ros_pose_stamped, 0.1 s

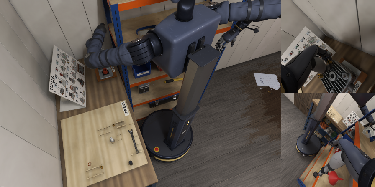R 17 -467 242, 0 0 -100, 13 99 0, 96, tips 15 -12 123, 21 106 124, 4 106 125, -13 107 122, -28 104 102. L 643 271 188, 0 0 -100, -66 -75 0, 10, tips 15 -33 125, 23 -58 126, 6 -56 126, -9 -40 66, -21 -39 59. Base. Camera -430 560 1135, 47 -30 -83, -59 -81 -4
right_pose: {position: {x: 0.0174, y: -0.4669, z: 0.2417}, orientation: {x: -0.066, y: -0.998, z: -0.002, w: 0.001}}
right_gripper: {position: 0.0960}
right_thumb: {thumb_x: 0.0150, thumb_y: -0.0120, thumb_z: 0.1231}
right_index: {index_x: 0.0211, index_y: 0.1057, index_z: 0.1242}
right_middle: {middle_x: 0.0040, middle_y: 0.1062, middle_z: 0.1253}
right_ring: {ring_x: -0.0125, ring_y: 0.1067, ring_z: 0.1216}
right_little: {little_x: -0.0281, little_y: 0.1044, little_z: 0.1022}
left_pose: {position: {x: 0.6426, y: 0.2713, z: 0.1879}, orientation: {x: 0.935, y: -0.354, z: -0.001, w: 0.001}}
left_gripper: {position: 0.0096}
left_thumb: {thumb_x: 0.0153, thumb_y: -0.0326, thumb_z: 0.1248}
left_index: {index_x: 0.0234, index_y: -0.0582, index_z: 0.1256}
left_middle: {middle_x: 0.0061, middle_y: -0.0563, middle_z: 0.1260}
left_ring: {ring_x: -0.0095, ring_y: -0.0399, ring_z: 0.0664}
left_little: {little_x: -0.0215, little_y: -0.0385, little_z: 0.0593}
base: {forward: 0.0000, left: 0.0000, turn_left: 0.000}

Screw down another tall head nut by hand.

right_pose: {position: {x: 0.0172, y: -0.4663, z: 0.2419}, orientation: {x: -0.066, y: -0.998, z: -0.002, w: 0.001}}
right_thumb: {thumb_x: 0.0149, thumb_y: -0.0119, thumb_z: 0.1231}
right_index: {index_x: 0.0211, index_y: 0.1056, index_z: 0.1243}
right_middle: {middle_x: 0.0039, middle_y: 0.1062, middle_z: 0.1253}
right_ring: {ring_x: -0.0126, ring_y: 0.1067, ring_z: 0.1216}
left_pose: {position: {x: 0.6436, y: 0.2723, z: 0.1872}, orientation: {x: 0.861, y: -0.509, z: -0.002, w: 0.001}}
left_gripper: {position: 0.0065}
left_thumb: {thumb_x: 0.0149, thumb_y: -0.0316, thumb_z: 0.1247}
left_index: {index_x: 0.0234, index_y: -0.0522, index_z: 0.1256}
left_middle: {middle_x: 0.0061, middle_y: -0.0532, middle_z: 0.1255}
left_ring: {ring_x: -0.0095, ring_y: -0.0399, ring_z: 0.0665}
left_little: {little_x: -0.0213, little_y: -0.0385, little_z: 0.0593}
